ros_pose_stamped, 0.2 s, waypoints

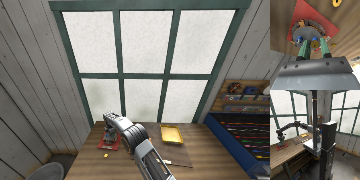R 529 383 99, 1 1 -100, -78 -63 -1, 32. Base. Camera 31 170 771, 89 3 -46, 4 -100 0
pose: {position: {x: 0.5294, y: 0.3827, z: 0.0991}, orientation: {x: -0.902, y: 0.432, z: -0.004, w: 0.005}}
gripper: {position: 0.0324}
base: {forward: 0.0000, left: 0.0000, turn_left: 0.000}

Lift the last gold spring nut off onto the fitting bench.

pose: {position: {x: 0.5295, y: 0.3824, z: 0.0984}, orientation: {x: -0.757, y: 0.654, z: -0.003, w: 0.003}}
